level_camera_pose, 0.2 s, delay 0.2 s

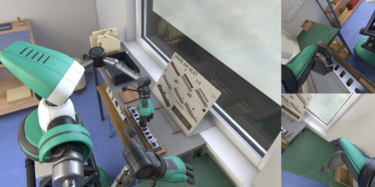R 84 647 332, 0 100 0, 92 0 39, 96, tips 15 -12 123, 21 106 124, 4 106 125, -13 107 122, -28 104 102. L 10 919 802, -1 100 2, -9 -2 100, 31, tips 15 -24 125, 24 -70 125, 7 -70 125, -10 -40 63, -21 -38 57. Base. Camera 981, 0 67 75, 100 0 0
R521662333500600500592500539096t500500500i500500500m500500500r500500500l500500500 L503730451499600502491498600031t500500500i500500500m500500500r500500500l500500500 B500500500

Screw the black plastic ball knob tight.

L502730451500600501428500569031r500500503l500500501
